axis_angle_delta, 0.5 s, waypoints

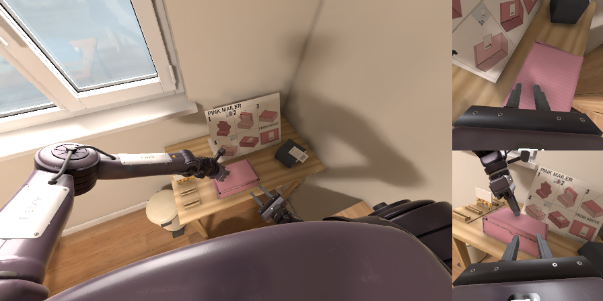R 339 -211 118, 91 31 -29, 40 -84 36, 36. L 486 -107 90, 26 -51 -82, -89 -45 0, 26. Base. Head -14 55. Camera 124 -19 792, 56 -14 -82, -24 -97 0

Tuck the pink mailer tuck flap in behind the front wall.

right position: 1.1 -14.0 0.7; rotation: -0.96 -0.23 0.14 30.5
left position: 0.0 0.0 -0.9; rotation: 0.88 -0.44 -0.14 0.2; gripper: 2.6
base: 0.0 0.0 0.0
